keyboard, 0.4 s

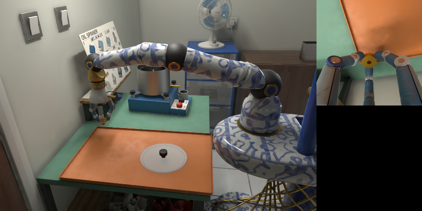R -258 518 937, -1 100 0, -78 -1 -63, 25, tips 0 -21 146, 18 10 146, -18 10 147. Base. Camera 594, -2 44 90, 100 4 0

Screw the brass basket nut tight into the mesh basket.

> d35 r87 w48 q6 x15 thumb 0 2 -2 index -2 -2 -2 middle 3 -1 -2
